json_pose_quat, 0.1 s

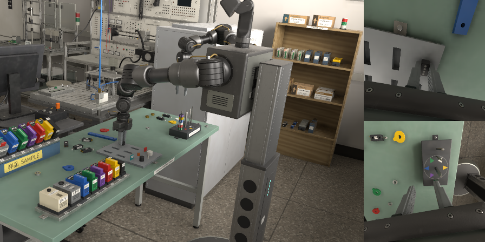R 504 -321 242, 0 0 -100, -97 -24 0, 39. L 596 103 29, 0 0 -100, 5 -100 0, 16. Base. Camera -517 1531 761, 45 -84 -31, -86 -50 9
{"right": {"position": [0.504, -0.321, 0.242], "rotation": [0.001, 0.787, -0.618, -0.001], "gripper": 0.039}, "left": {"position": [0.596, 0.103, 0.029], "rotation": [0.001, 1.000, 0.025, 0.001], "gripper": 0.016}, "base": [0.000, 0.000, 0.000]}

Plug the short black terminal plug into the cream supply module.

{"left": {"position": [0.596, 0.103, 0.054], "gripper": 0.009}}
